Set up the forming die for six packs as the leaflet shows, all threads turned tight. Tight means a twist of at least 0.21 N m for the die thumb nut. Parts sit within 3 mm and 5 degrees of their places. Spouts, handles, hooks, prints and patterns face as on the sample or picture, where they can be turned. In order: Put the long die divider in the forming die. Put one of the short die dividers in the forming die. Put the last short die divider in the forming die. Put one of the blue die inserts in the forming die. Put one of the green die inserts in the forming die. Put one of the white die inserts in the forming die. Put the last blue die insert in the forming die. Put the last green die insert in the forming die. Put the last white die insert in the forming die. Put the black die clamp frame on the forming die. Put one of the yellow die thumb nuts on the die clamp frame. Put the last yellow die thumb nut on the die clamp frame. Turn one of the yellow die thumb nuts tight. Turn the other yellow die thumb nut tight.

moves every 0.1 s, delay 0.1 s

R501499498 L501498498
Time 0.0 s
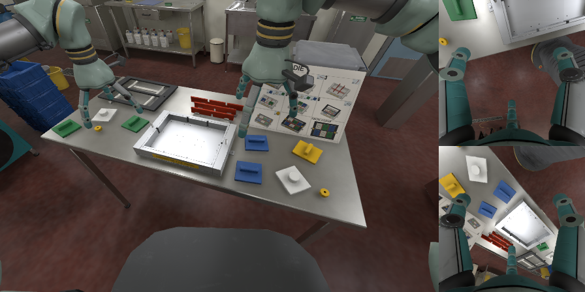C548 R519568335500600500400500503142t500418647i571541647m429541647e584523311 L413588362500600500600500497142t500582647i571459647m429459647e380540301 E502548

R509499495 L502498495
R521499491 L503498489
R538499485 L504499485
R551498479 L504498483
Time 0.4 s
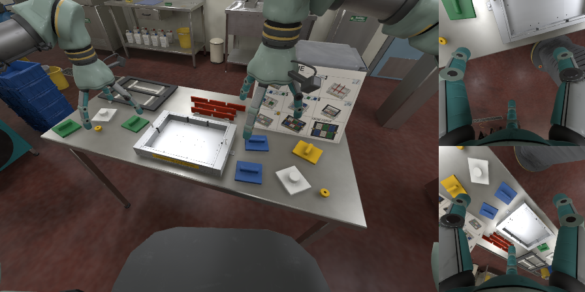C548 R523568333500600500400500503142t500418647i571541647m429541647e586523310 L414588361500600500600500497142t500582647i571459647m429459647e380540300 E502548

R558498475 L504498487
R561498474
R560499475
R560500476
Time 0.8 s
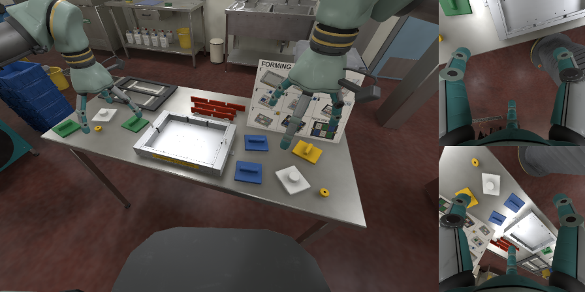C548 R542568326500600500400500503142t500418647i571541647m429541647e603525301 L414588357500600500600500497142t500582647i571459647m429459647e377540298 E502548

R560499476 L500499499
R560499475
R560499475
R559499475
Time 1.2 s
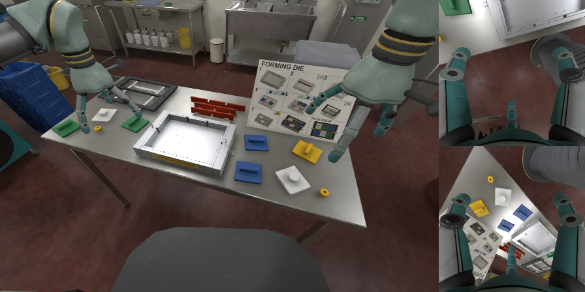C548 R563568318500600500400500503142t500418647i571541647m429541647e620527285 L414588357500600500600500497142t500582647i571459647m429459647e377540298 E502548

R552499477
R542499481 L500499499
R527499488
R514499494
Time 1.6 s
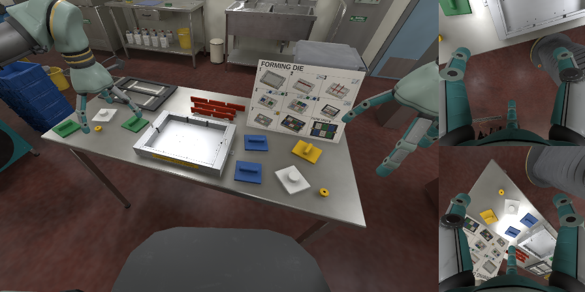C548 R580568311499600500400499503142t500418647i571541647m429541647e630531269 L414587357500600500600500497142t500582647i571459647m429459647e376540299 E502548

hold
hold
hold
hold
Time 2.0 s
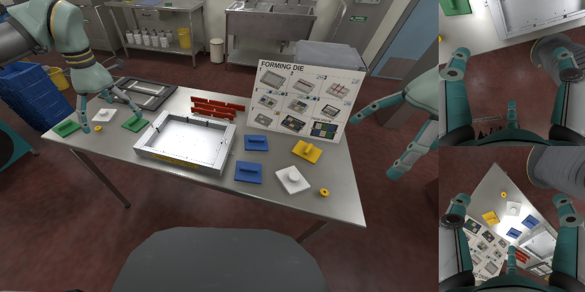C548 R582568310500600500400500503142t500418647i571541647m429541647e632532265 L414588358500600500600500497142t500582647i571459647m429459647e377540298 E502548

hold
R500498498 L500498498
R500497498 L500497497
hold
hold
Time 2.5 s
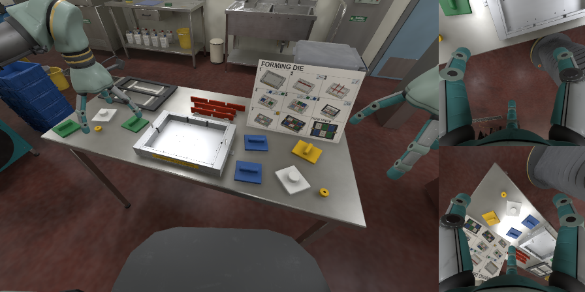C548 R582568310500600500400500503142t500418647i571541647m429541647e632532266 L414587357500600500600500497142t500582647i571459647m429459647e377540298 E502548

hold
hold
B502500495
B505501485
R500499499 B509502472
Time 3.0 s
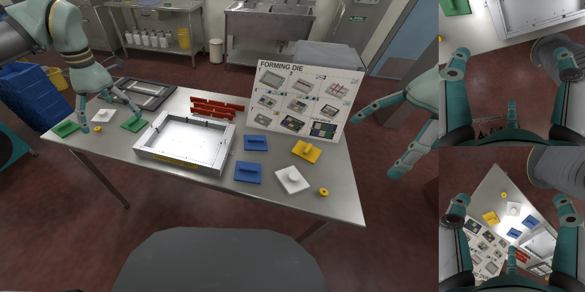C548 R583568310500600500400500503142t500418647i571541647m429541647e632532266 L414587357500600500600500497142t500582647i571459647m429459647e376540298 E502548

L501499501500500501500 B513503460
B517503449
B520504440
B522504432
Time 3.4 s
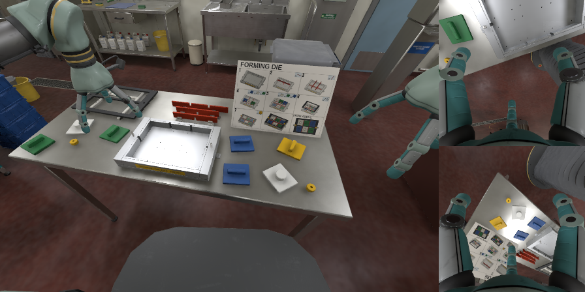C548 R583568310500600500400500503142t500418647i571541647m429541647e632532268 L414587358500600500600500497142t500582647i571459647m429459647e376540296 E502548

B524504426
B526504421
B527504419
L501499498 B527504418
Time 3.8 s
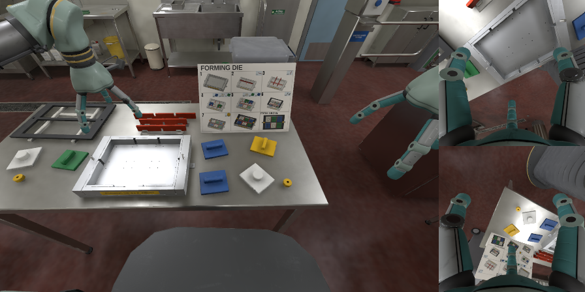C548 R583568310500600500400500503142t500418647i571541647m429541647e631532268 L414587357500600500600500497142t500582647i571459647m429459647e375540294 E502548

B527504419
B526505422
B524504428
B521504435
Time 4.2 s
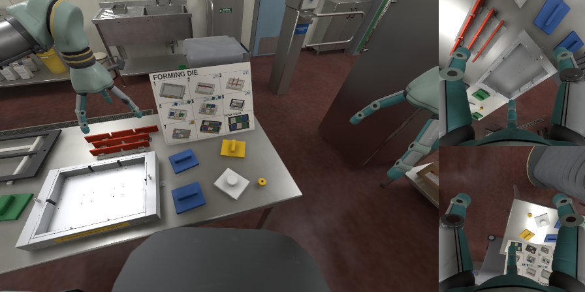C548 R582568309500600500400500503142t500418647i571541647m429541647e631532267 L414587357499600500600501497142t500582647i571459647m429459647e375540294 E502548

B518503443
B515503453
B512502464
B508502476
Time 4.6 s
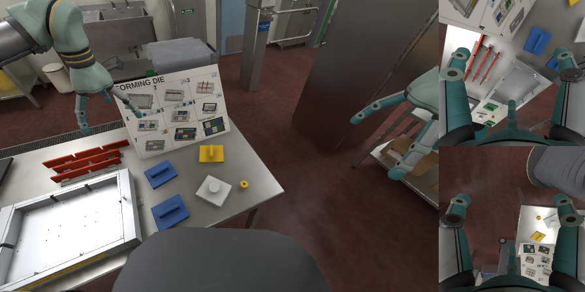C548 R582568309500600500400500503142t500418647i571541647m429541647e632532266 L414587357499600500600501497142t500582647i571459647m429459647e376540296 E502548

B504501489
hold
hold
hold
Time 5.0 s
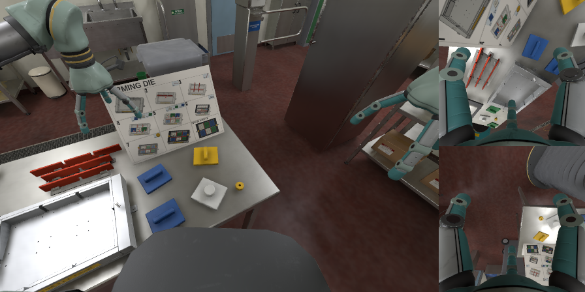C548 R582568309500600500400500503142t500418647i571541647m429541647e632532265 L414587357499600500600501497142t500582647i571459647m429459647e377540298 E502548

hold
hold
hold
E513500
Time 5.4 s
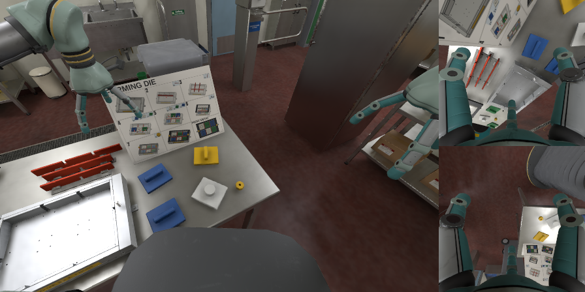C548 R582568310500600500400500503142t500418647i571541647m429541647e632532266 L414587357500600500600500497142t500582647i571459647m429459647e377540298 E502548

E539501
E573502
E607503
E631504
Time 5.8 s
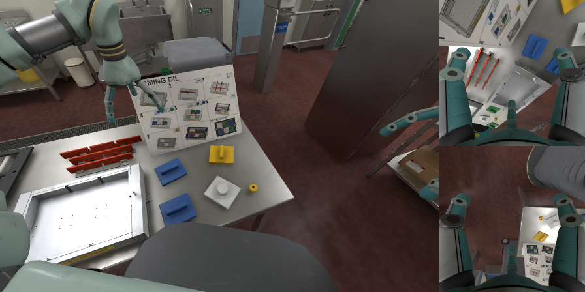C548 R595568294500600500402500520142t500418647i571541647m429541647e636532242 L437587369499600500598501480142t500582647i571459647m429459647e390540318 E512549

E642504
E637504
E618503
E587502
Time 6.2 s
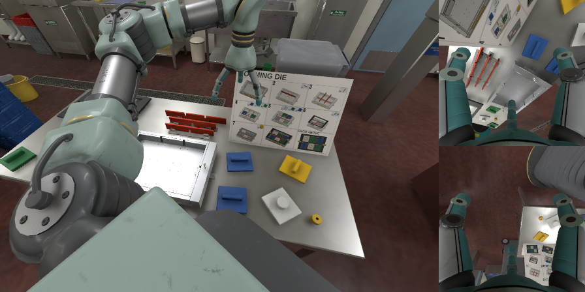C549 R613567231500600500428500570142t500418647i571541647m429541647e620531164 L521587379500600500572500430142t500582647i571459647m429459647e454539361 E544549

hold
hold
hold
hold
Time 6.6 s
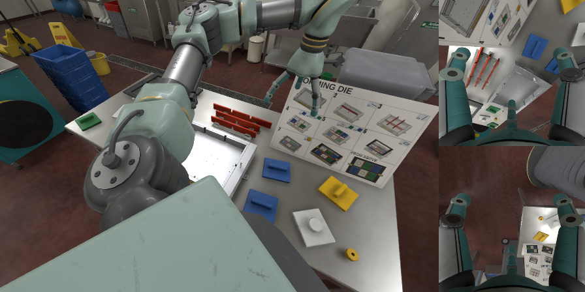C550 R610567204500600500446500584142t500418647i571541647m429541647e601531138 L554587370500600500554501416142t500582647i571459647m429459647e485539368 E558550

hold
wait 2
L493504505500493500500t500493500i494503500m506503500
L488510511500485500500t500488500i489506500m511506500
L481518518500475500500t500489500i490506500m510506500
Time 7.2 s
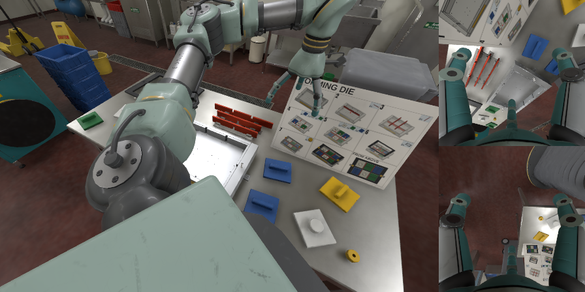C550 R610567203500600500447500585142t500418647i571541647m429541647e601531137 L554588370499600500557501418141t500578647i568461647m432461647e485539368 E558550

L478522521500470499500t500491500i491506500m509506500
L476525524500467499500t500494500i491506500m509506500
L476525525500466500500t500495500i490506500m510506500
L477525526500466500500t500495500i490505500m510505500
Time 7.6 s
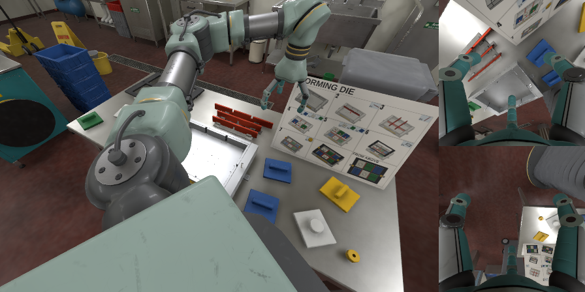C550 R610567203500600500447500585142t500418647i571541647m429541647e601531137 L547596378500600500582500443113t500566647i555469647m445469647e478545369 E558550

L477525526500466500500t500493500i490505500m510505500
L478525526501466500500t500492500i490505500m510505500
L478524526501466500500t500492500i490506500m510506500
L479524526501466500500t500492500i490506500m510506500
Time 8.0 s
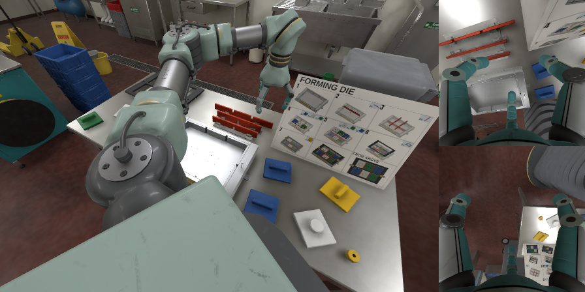C550 R610567203500600500447500585142t500418647i571541647m429541647e601531137 L539605387500600500598500481090t500558647i543475647m457475647e472551370 E558550

L480524527500466500500t500492500i490506500m510506500
L481524528500466500500t500491500i490506500m510506500
L482524528500466500500t500490500i495503500m505503500
L483523529501466500500t500488500i496502500m504502500
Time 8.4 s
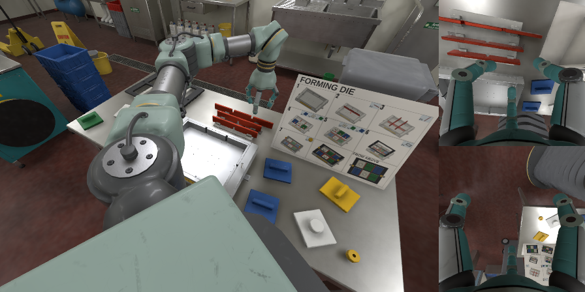C550 R610567203500600500447500585142t500418647i571541647m429541647e601531137 L533614397499600500598501522066t500548647i532481647m468481647e468556370 E558550

L485522529501466500500t500488500
L486522530501466499500t500495499i491505498m509505498
L487522531500466499500t500497500i499501500m501501500
L487522531500467500500t500498500
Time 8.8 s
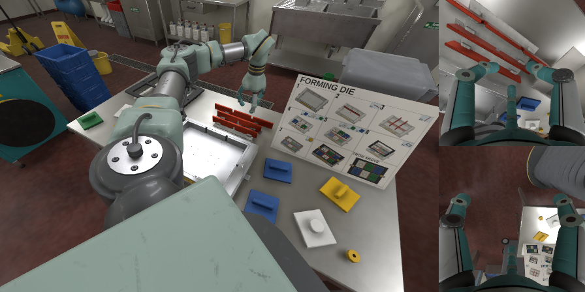C550 R610567203500600500447500585142t500418647i571541647m429541647e601531137 L528622408500600500581500559050t500536647i527484646m473484646e468561370 E558550

L488522530500468500500
L491522524501474500500i502499500m498499500
L493522516501481500500
L496518507
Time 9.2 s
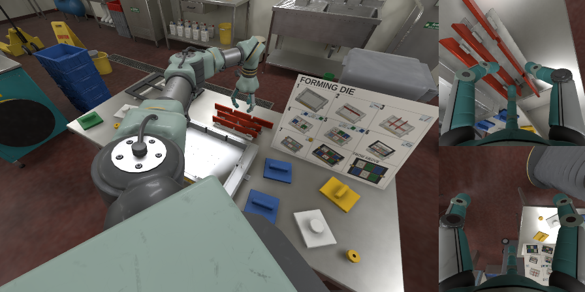C550 R610567203500600500447500585142t500418647i571541647m429541647e601531137 L524630418500600499554501584052t500534647i529483647m471483647e472565370 E558550

L498511502
L499505499
L500501499
hold
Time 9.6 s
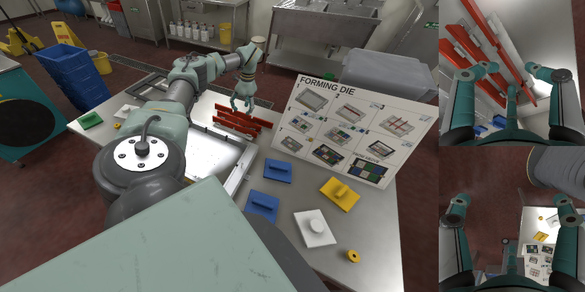C550 R610567203500600500447500585142t500418647i571541647m429541647e601531137 L523635419500600500549500587052t500534647i529483647m471483647e474568369 E558550

L500499499
hold
hold
L499508499
L499516499
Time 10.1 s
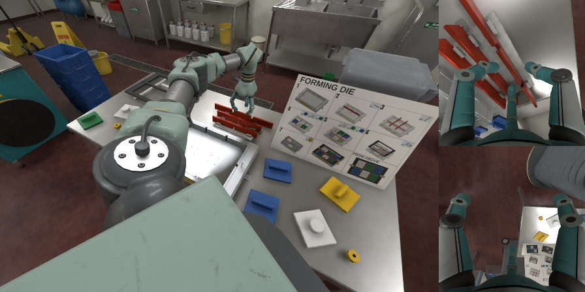C550 R610567203500600500447500585142t500418647i571541647m429541647e601531137 L524635419500600500550500587052t500534647i529483647m471483647e474568369 E558550

L499522499
L499520499
L500513499
hold
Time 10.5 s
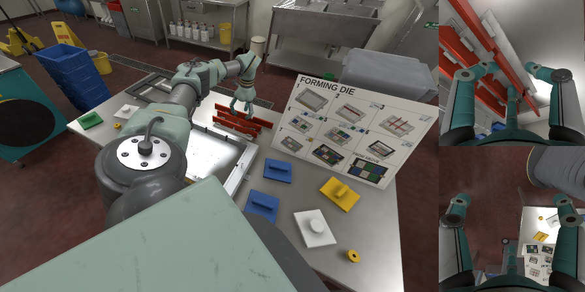C550 R610567203500600500447500585142t500418647i571541647m429541647e601531137 L524642419500600500550500587052t500534647i529483647m471483647e476571369 E558550

hold
hold
Lt500490500i492505500m508505500
Lt500491503i493504502m507504502
Lt500491502i493504501m507504501
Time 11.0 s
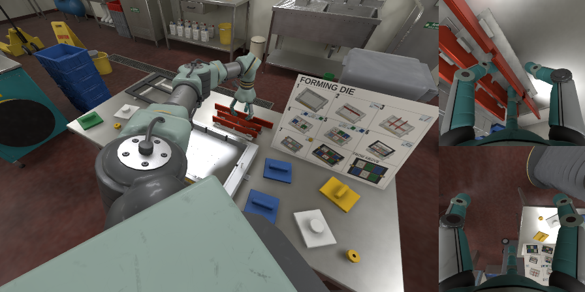C550 R610567203500600500447500585142t500418647i571541647m429541647e601531137 L524643420500600500550500587049t500532647i528484647m472484647e476572368 E558550

Lt500488500i493504500m508505500
Lt500485497i490506498m509505498
Lt500484496i490506498m509505498
L499499499t500486496i491506498m510506497
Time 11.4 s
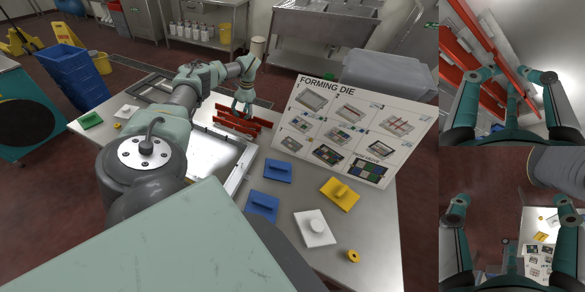C550 R610567203500600500447500585142t500418647i571541647m429541647e601531137 L524643420500600500550500587026t500517648i520488648m481488648e476572368 E558550

Lt500489496i491507497m509507497
Lt500484493i492509496m509509496
Lt500483492i493511495m507511496
Li495513494m504512495
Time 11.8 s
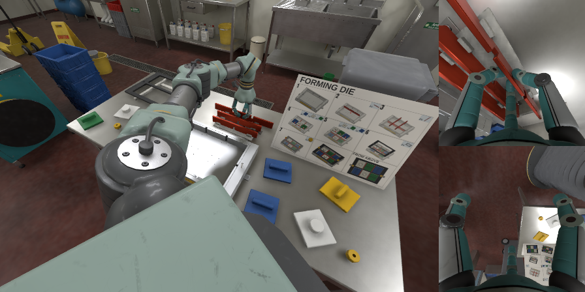C550 R610567203500600500447500585142t500418647i571541647m429541647e601531137 L524643420500600500550500587013t500508646i513489647m487489647e476572369 E558550

hold
hold
L499492499
L499485499
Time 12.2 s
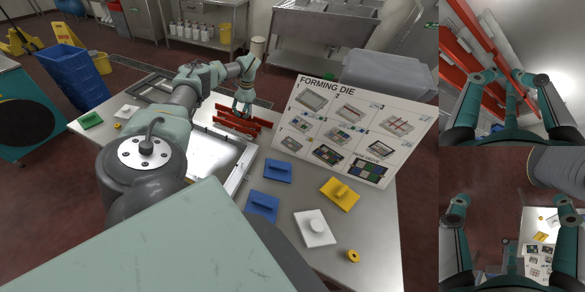C550 R610567203500600500447500585142t500418647i571541647m429541647e601531137 L524643420500600500550500587012t500507647i513489647m487489647e476572368 E558550

L499474499
L500466498
L499458498
L499454498
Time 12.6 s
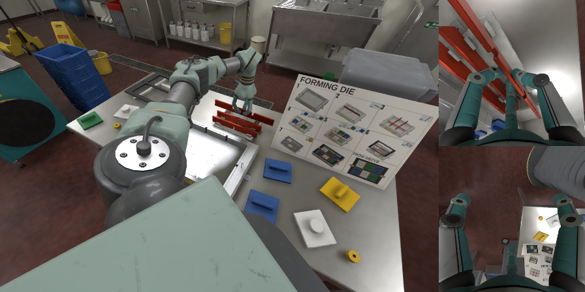C550 R610567203500600500447500585142t500418647i571541647m429541647e601531137 L524637419500600500550500587012t500508647i513489647m487489647e475569369 E558550

L499455498
L500461498
L499474498
L499486498500499500500
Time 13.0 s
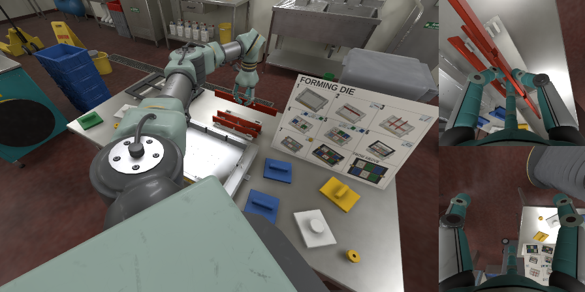C550 R610567203500600500447500585142t500418647i571541647m429541647e601531137 L524623419500600500550500587012t500508647i513489647m487489647e473561370 E558550

hold
hold
hold
L492499488
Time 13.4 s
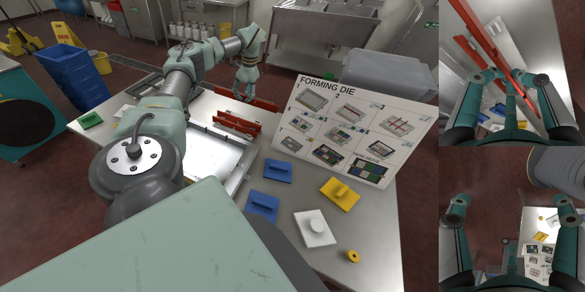C550 R610567203500600500447500585142t500418647i571541647m429541647e601531137 L523620419500600500549500587012t500508647i513489647m487489647e473560370 E558550

L483500477501500499500
L472502464
L466502456502500499500
L462503450502500499500
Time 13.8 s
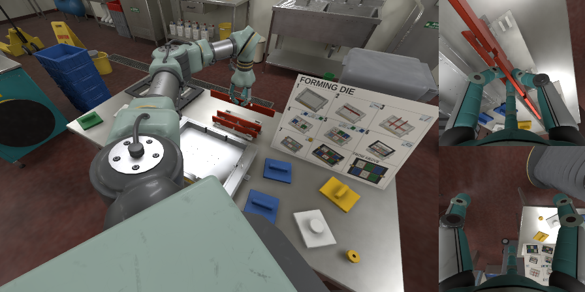C550 R610567203500600500447500585142t500418647i571541647m429541647e601531137 L517621412500600501549499587012t500508647i513489647m487489647e462561369 E558550

L462504449502500499500
L462504449
L463504449501500499500
L462503449501500499500
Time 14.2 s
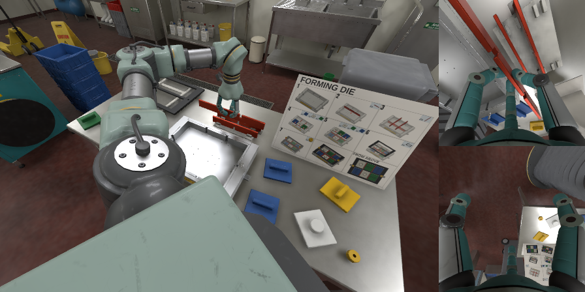C550 R610567203500600500447500585142t500418647i571541647m429541647e601531137 L505623395501600504549496587012t500508647i513489647m487489647e442560365 E558550

L462503449502500499500
L462503449502500499500
L462504448
L462504449501500499500
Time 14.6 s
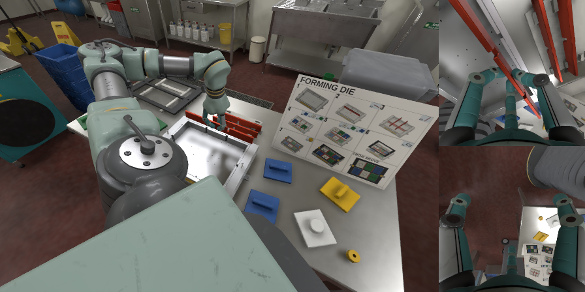C550 R610567203500600500447500585142t500418647i571541647m429541647e601531137 L492625378503600507549493587012t500508647i513489647m487489647e425555358 E558550

L464505452501500499500
L471508461
L480512473
L489512486
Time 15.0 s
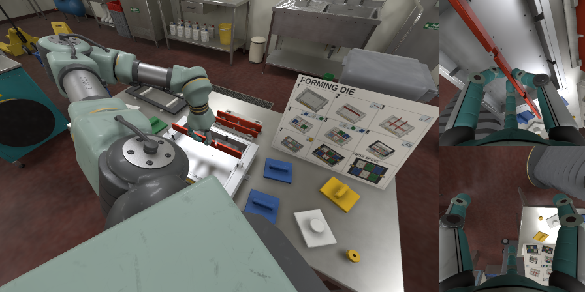C550 R610567204500600500447500585142t500418647i571541647m429541647e602531138 L480627363504600509548491587012t500508647i513489647m487489647e412549349 E558550

L495510494500500500500
L499505499
L500502499
hold
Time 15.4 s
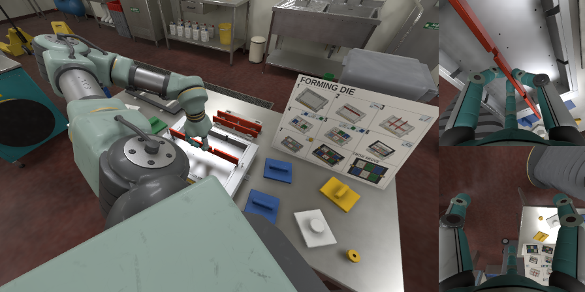C550 R610567204500600500447500585142t500418647i571541647m429541647e602531138 L479631360504600509549491587012t500508647i513489647m487489647e411548348 E558550

hold
hold
hold
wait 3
L500499499
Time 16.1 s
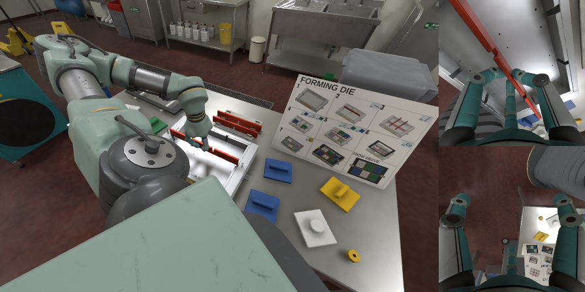C550 R610567203500600500447500585142t500418647i571541647m429541647e602531138 L479631360504600508549491587012t500508647i513489647m487489647e411548348 E558550

hold
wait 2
L499498499500500499500
L499499498
hold
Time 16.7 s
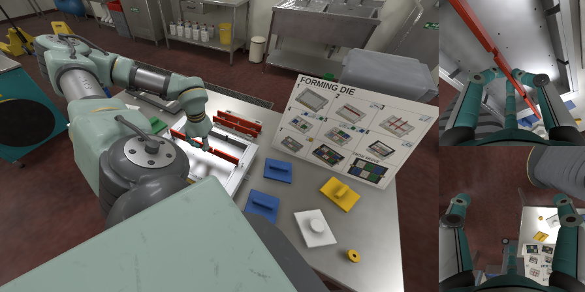C550 R610567203500600500447500585142t500418647i571541647m429541647e602531138 L479632360504600508549491587012t500508647i513489647m487489647e411548348 E558550

hold
L500500499
L500501499
L500503499
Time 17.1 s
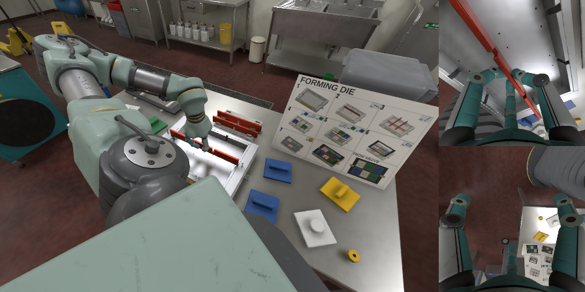C550 R610567204500600500447500585142t500418647i571541647m429541647e602531138 L479632360505600508548490587012t500508647i513489647m487489647e411548348 E558550

L499503499
L499503499
L499503499
L499502499
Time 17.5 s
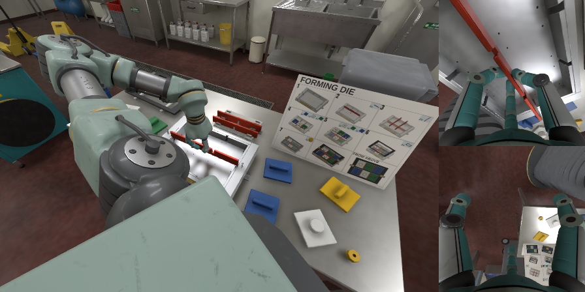C550 R610567204500600500447500585142t500418647i571541647m429541647e602531138 L479634360505600508549491587012t500508647i513489647m487489647e411548348 E558550

hold
hold
hold
L499497499
L498495499
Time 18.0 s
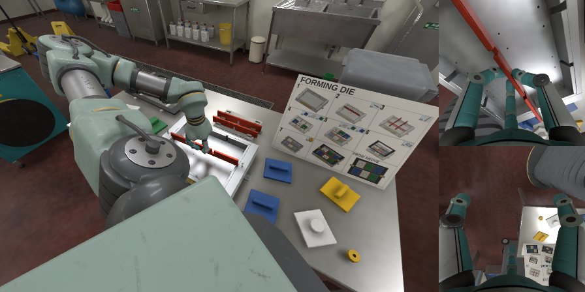C550 R610567204500600500447500585142t500418647i571541647m429541647e602531138 L479635360505600508548490587012t500508647i513489646m487489646e411548348 E558550

hold
hold
L499499499
L500500499
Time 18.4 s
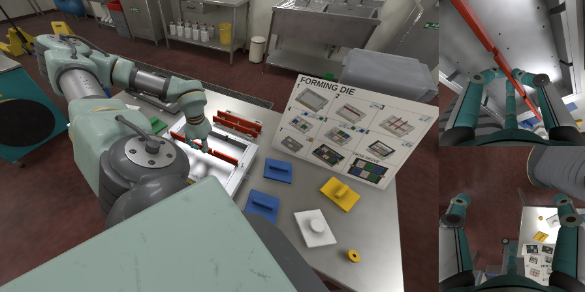C550 R610567204500600500447500585142t500418647i571541647m429541647e602531138 L478634360505600508549490587012t500508647i513490646m487489646e411548348 E558550

L500501499
hold
L500499499
hold
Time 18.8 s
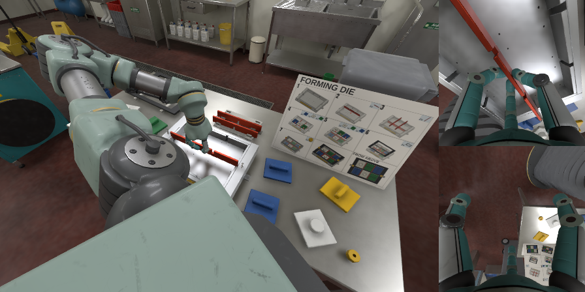C550 R610567203500600500447500585142t500418647i571541647m429541647e602531138 L479635360505600508548490587012t500508647i513490646m487489646e411548348 E558550

hold
L500504499
L500511499
L500516499
L500516499
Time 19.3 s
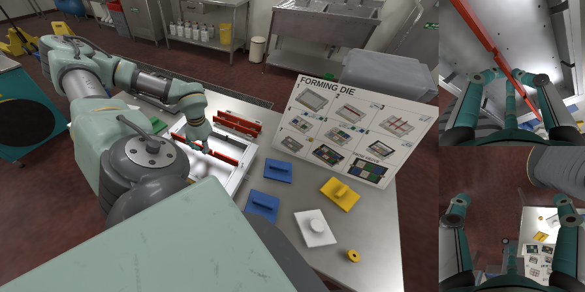C550 R610567204500600500447500585142t500418647i571541647m429541647e602531138 L479636360505600508549490587012t500508647i513489646m487489646e412549349 E558550

L500512499
L499506499
L499502499
hold
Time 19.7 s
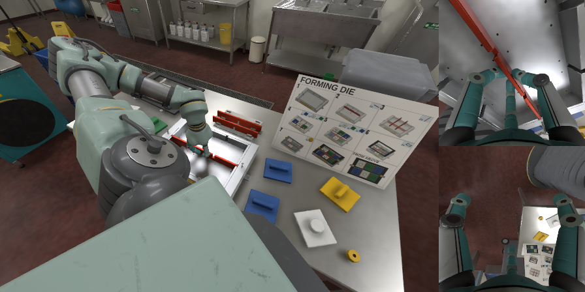C550 R610567204500600500447500585142t500418647i571541647m429541647e602531138 L479641360505600508548490587012t500508647i513489646m487489646e414550351 E558550

hold
hold
Lt500492496i501501500m499501500
Lt500499500i500500501m501500500
L499500499t500502500i501500500m499500500
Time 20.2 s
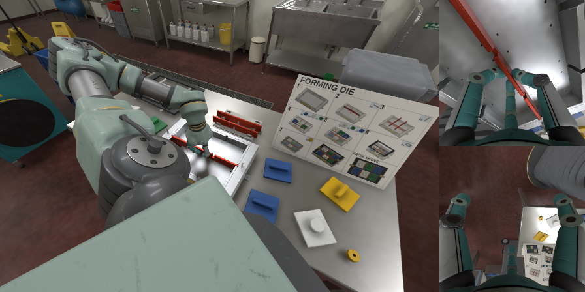C549 R610567204500600500447500585142t500418647i571541647m429541647e602531138 L479641360505600509548490587013t500508647i513489646m487488647e414550351 E558550

Lt500503500i502500500m497500500
Lt500504500i504499500m496499500
Lt500512499i509497500m491497500
Lt500519499i516494500m485494500
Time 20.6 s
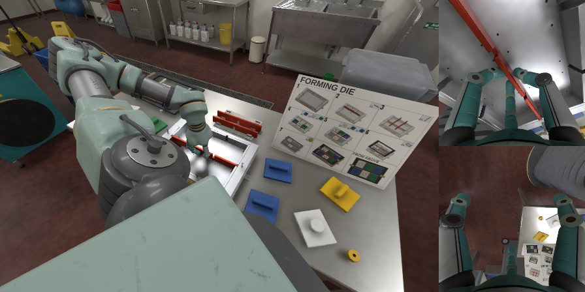C550 R610567204500600500447500585142t500418647i571541647m429541647e602531138 L479641360505600508548490587019t500512647i515487647m484487647e414550351 E558550

Lt500519499i515494500m486494500
Li509497500m492497500
Li502500500m498500500
hold
